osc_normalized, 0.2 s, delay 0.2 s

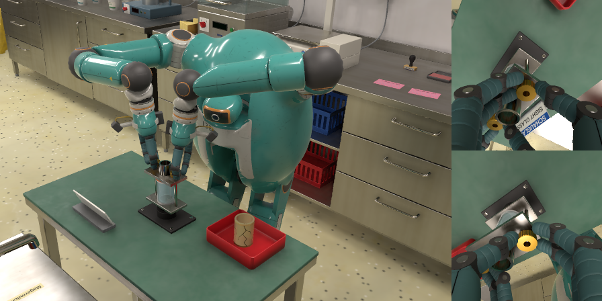R 412 -37 157, -10 8 -99, -65 -76 1, 17, tips 0 -18 144, 12 15 145, -12 18 146. L 417 52 158, 5 -11 -99, 91 41 0, 15, tips 0 18 144, 12 -12 145, -12 -18 146. Base. Camera 1246 704 763, -76 -47 -46, -54 84 3

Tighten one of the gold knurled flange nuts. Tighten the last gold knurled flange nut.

[-0.016, -0.002, 0.000, -0.002, -0.007, -0.696, 0.99, 0.000, -0.007, 0.003, 0.000, 0.000, 0.000, 0.000, 0.000, 0.000, 0.019, -0.003, -0.003, 0.001, 0.001, -0.693, 1.00, 0.000, 0.010, 0.005, 0.000, -0.003, 0.008, 0.000, -0.006, 0.004, 0.000, 0.000, 0.000]
